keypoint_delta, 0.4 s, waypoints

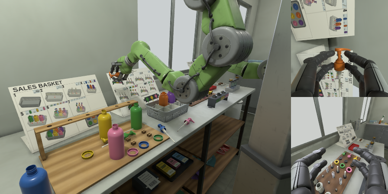R 402 133 1154, 14 24 96, 99 0 -14, 68, tips 18 -42 147, 18 42 147, -18 42 146, -18 -42 147. L -170 160 902, -59 55 59, -33 -83 45, 22, tips 18 19 147, 18 -19 147, -18 -20 147, -18 20 147. Base. Camera 1276, 0 31 95, 100 0 0

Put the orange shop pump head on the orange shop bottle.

R500500500495500500504500499i500500500m500500500r500500500 L584507552506452527464456510t500500500i500500500m500508498r500492498 B500500500
